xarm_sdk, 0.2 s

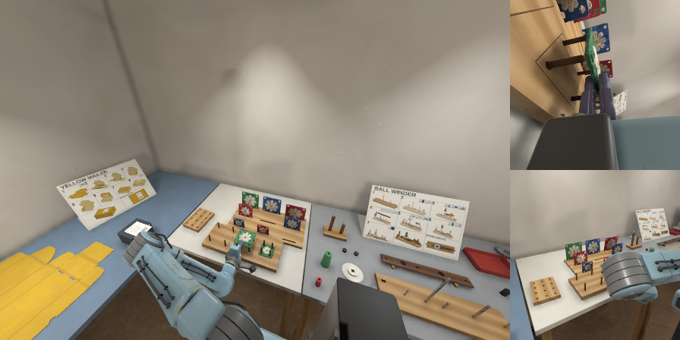R 220 -397 74, 0 -100 -1, 0 -1 100, 6. Base. Camera -29 99 817, 30 -82 -50, -94 -34 0
arm.set_servo_cartesian([219.9, -396.8, 74.5, 90.5, 0.3, 0.0])
arm.set_gripper_position(67)
base.move(0.0, 0.0, 0.0)

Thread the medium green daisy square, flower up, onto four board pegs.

arm.set_servo_cartesian([220.1, -397.8, 69.8, 90.3, -0.2, -0.1])
arm.set_gripper_position(0)
base.move(0.1, 0.0, 0.0)
